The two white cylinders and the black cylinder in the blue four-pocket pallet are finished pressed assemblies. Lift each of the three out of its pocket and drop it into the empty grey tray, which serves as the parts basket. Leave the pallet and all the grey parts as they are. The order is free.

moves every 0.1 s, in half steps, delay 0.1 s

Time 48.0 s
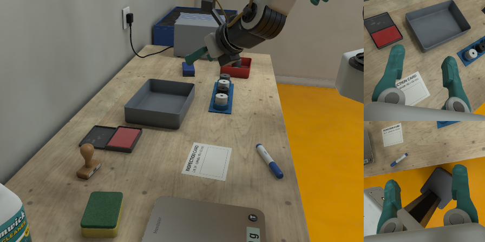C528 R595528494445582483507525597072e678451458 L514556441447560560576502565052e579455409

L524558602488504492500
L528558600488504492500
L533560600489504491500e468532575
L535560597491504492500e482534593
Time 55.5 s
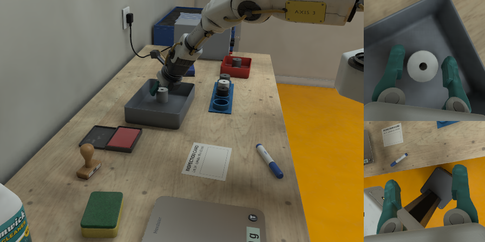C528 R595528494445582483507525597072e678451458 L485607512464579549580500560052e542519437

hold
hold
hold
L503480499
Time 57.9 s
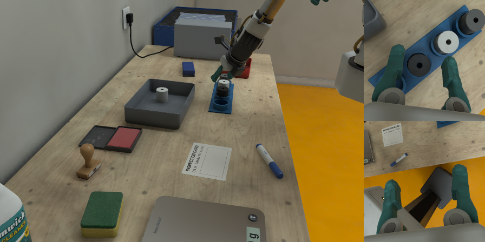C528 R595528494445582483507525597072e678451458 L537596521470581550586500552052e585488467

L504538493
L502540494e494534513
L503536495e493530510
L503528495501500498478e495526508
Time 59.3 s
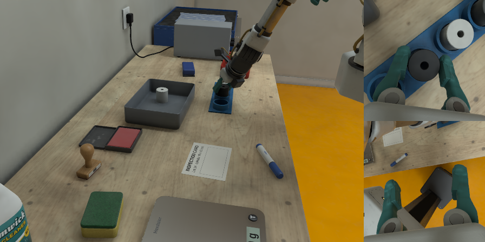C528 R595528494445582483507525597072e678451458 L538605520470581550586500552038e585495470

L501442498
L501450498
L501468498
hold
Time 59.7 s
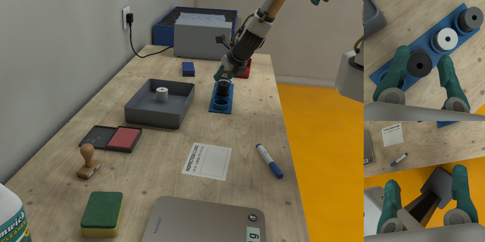C528 R596528494445582483507525597072e678451458 L538594520470581550586500551039e585486466

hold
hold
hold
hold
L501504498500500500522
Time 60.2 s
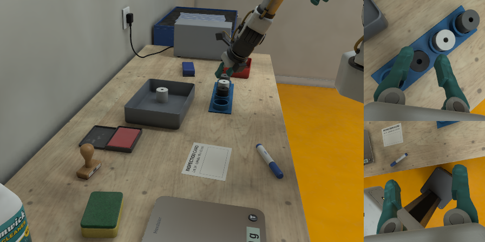C528 R595528494445582483507525597072e678451458 L538593520470581550586500552030e585485465

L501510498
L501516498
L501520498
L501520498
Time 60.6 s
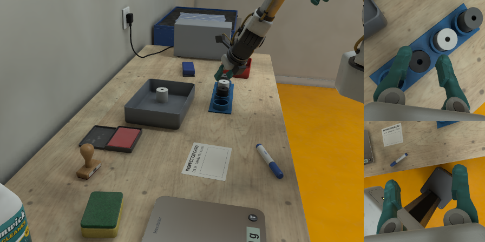C528 R595528494445582483507525597072e678451458 L538595520470581550586500551044e585486466

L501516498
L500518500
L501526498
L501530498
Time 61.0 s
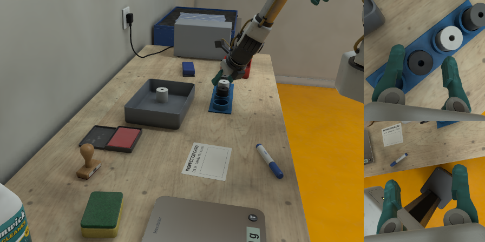C528 R596528494445582483507525597072e678451458 L538600520470581550586500552052e585490468

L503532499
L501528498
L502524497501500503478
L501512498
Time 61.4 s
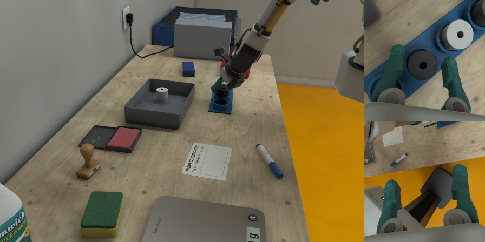C528 R595528494445582483507525597072e678451458 L538606520470581550586500552052e585496471

L502506497500500500500
L501500498
hold
hold
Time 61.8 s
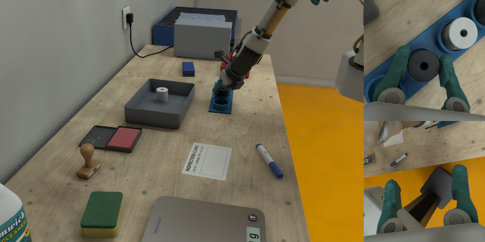C528 R596528494445582483507525597072e678451458 L538608520470581550586500552038e586498472

L501496498
L501484498
L501468498
L501452498
L501444498
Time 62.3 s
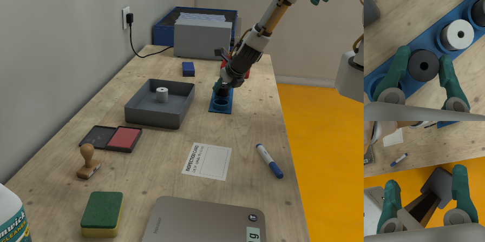C528 R595528494445582483507525597072e678451458 L538605520470581550586500552038e586495471

L501442498
L501448498
L500468500
L500488500
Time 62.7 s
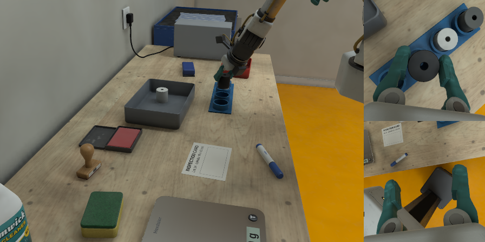C528 R596528494445582483507525597072e678451458 L538594520470581550586500552038e586486466

hold
L501498498
hold
hold
L485492490
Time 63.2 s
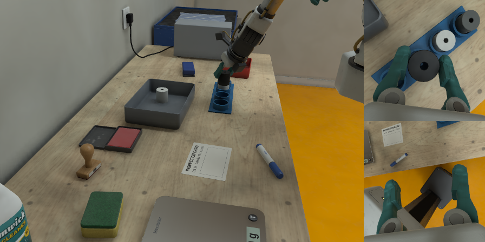C528 R595528494445582483507525597072e678451458 L538593520470581550586500552038e585485465

L464488482500498500500
L436486470
L414484460502496501500e425494461
L402488453
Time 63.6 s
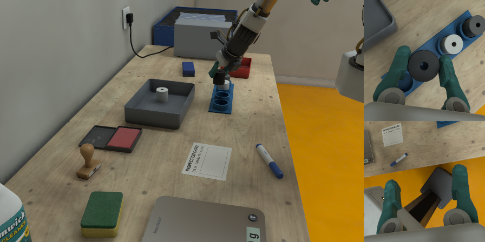C528 R596528494445582483507525597072e678451458 L531591517469581549585500552038e580484463

L396494451502496501500
L395498448
L399502451503498499500
L402520453503498499500
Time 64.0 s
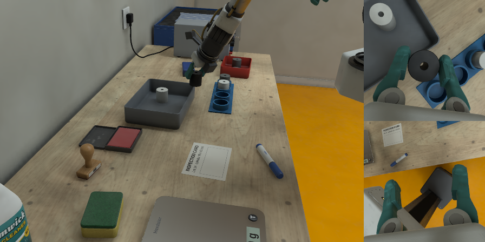C528 R595528494445582483507525597072e678451458 L511590508468581549584500554038e563485452

L415540459503496502500
L444558473e459566485
L474564488502496501500
L492556497
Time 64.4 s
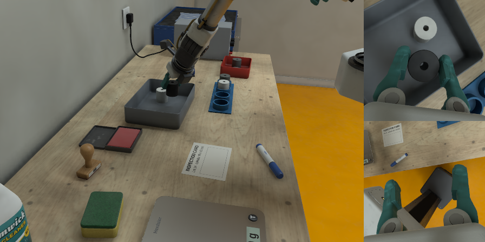C528 R595528494445582483507525597072e678451458 L494598499467580550583500556038e550495442

L502540501502498501514
L504522501
L504510501
hold
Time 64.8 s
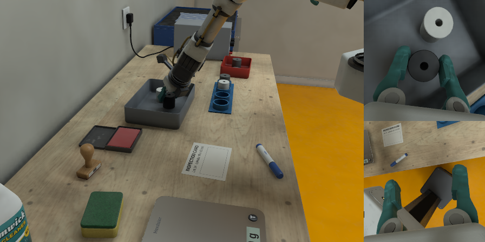C528 R595528494445582483507525597072e678451457 L492607499466580550582499557038e548503445

hold
hold
hold
hold
L503482499
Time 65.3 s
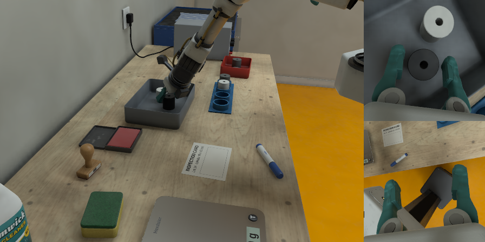C528 R595528494445582483507525597072e678451458 L492607499466580550582500557052e548503445

L504464501
L514440507500502500500
L530430517500504500500
L554446538500504500500
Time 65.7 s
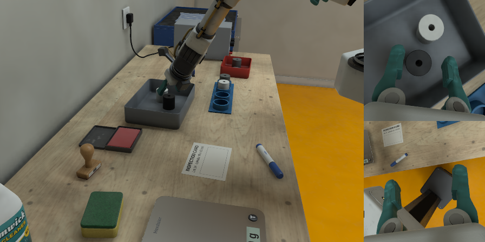C528 R595528494445582483507525597072e678451458 L493599500466580550582500557052e549498444

L577472555500506500500
L590492563497508501500
L590496563499506502500
L592498564500506500500
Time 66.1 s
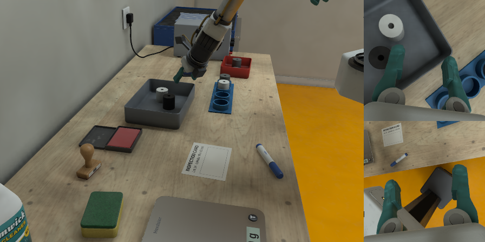C528 R595528494445582483507525597072e678451458 L508594511468580551585500553052e558491451

L587496564500506500500
L590498563500508500500
L587500561500506500500
L583504559500506500500
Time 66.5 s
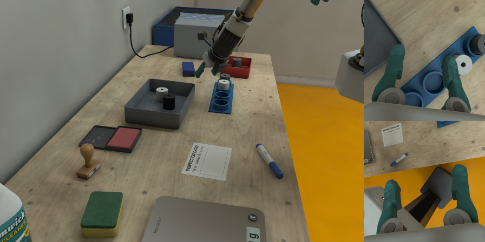C528 R595528494445582483507525597072e678451457 L525594524470580553587500549052e571490461

L578508556500506500500
L563510543500506500500
L542510530
L520506513499502502500
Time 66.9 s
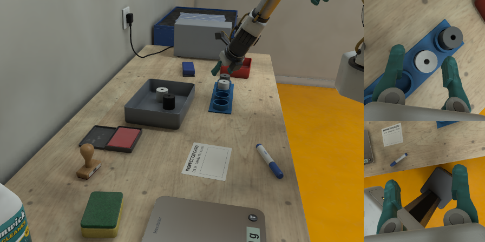C528 R596528494445582483507525597072e678451458 L539596535473580553589500546052e582492468

hold
hold
hold
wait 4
L499512497
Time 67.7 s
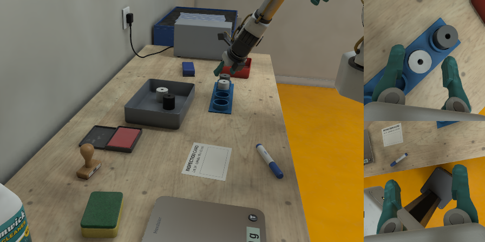C528 R596528494445582483507525597072e678451458 L540597536472580553589501545052e584493469

L498528499
L500538500
L500538500
L500534500
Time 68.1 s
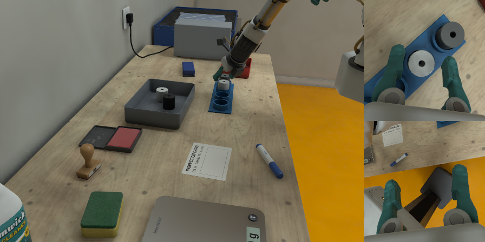C528 R595528494445582483507525597072e678451458 L540603536473580553589501545052e584498471

L501528498501500498478
L501516498
L499506497
L501500498
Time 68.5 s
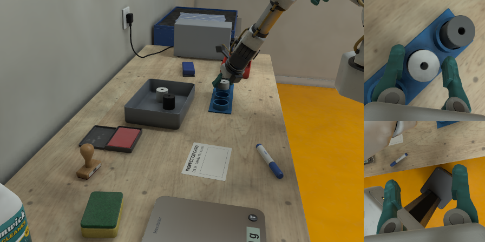C528 R595528494445582483507525597072e678451457 L540608536473580553589500545052e584503472

hold
hold
L501496498
L501484498
L501468498502500501490
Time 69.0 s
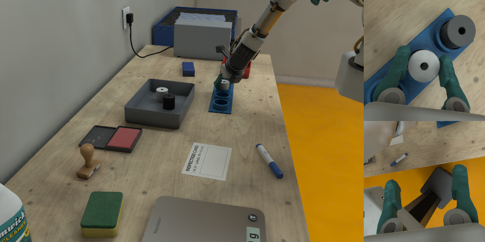C528 R596528494445582483507525597072e678451457 L540608536473580553589500545038e584503472

L501452498
L501442498
L501442498
L501448498
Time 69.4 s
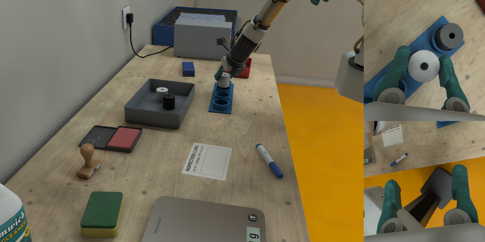C528 R596528494445582483507525597072e678451457 L540599536473580554589500545038e584496470

L501468498
hold
L501498498
hold
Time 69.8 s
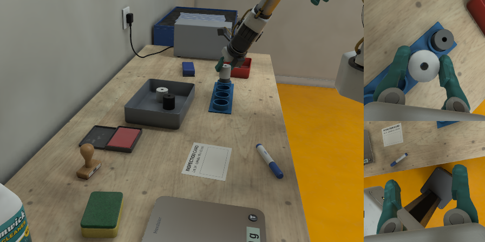C528 R595528494445582483507525597072e678451458 L540593536473580554589500545038e583491467

hold
L488494485
L471490467e470488483
L449488446500498500500e455480471
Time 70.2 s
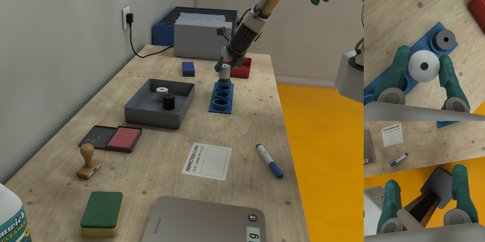C528 R596528494445582483507525597072e678451457 L538592535473580554589500545038e582490467

L433486427e445476460
L421488415498498499500
L419492412498498499500
L419496412
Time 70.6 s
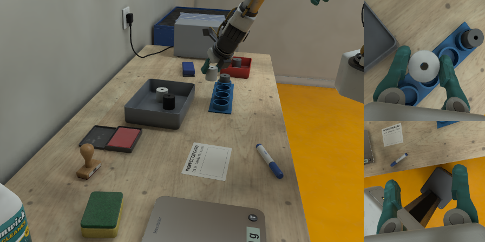C528 R595528494445582483507525597072e678451458 L525590521472580553589500547038e572486460

L420498414500498500500
L418498413500496500500
L418498413
L419498412
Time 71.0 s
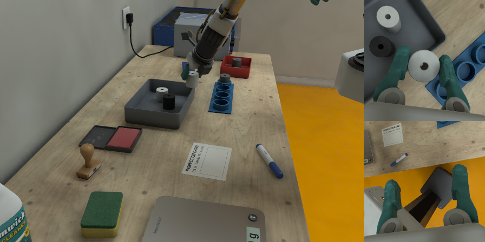C528 R595528494445582483507525597072e678451458 L508590503471580552588500548038e560485449

L421502413500498500500e454514446
L426520419e457530460
L434542429500496500500e460546474
L457560453e466556490
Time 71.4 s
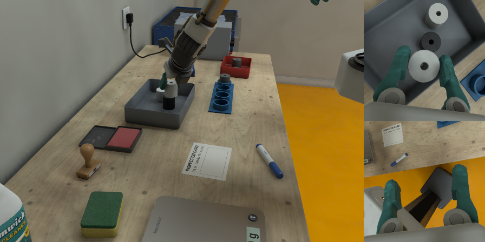C528 R595528494445582483507525597072e678451458 L493593486471580552587500549038e551488438

L478566476e472558496
L494556494499498502500e481548500
L503540499499498502514
L504522501
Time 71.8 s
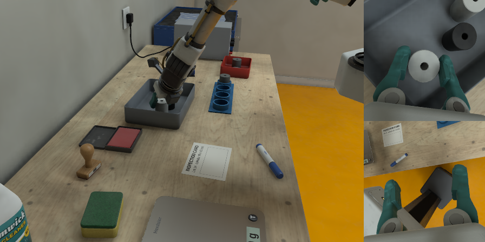C528 R595528494445582483507525597072e678451458 L487605481470580551586500551038e545499436

L504510501
L503502499
hold
hold
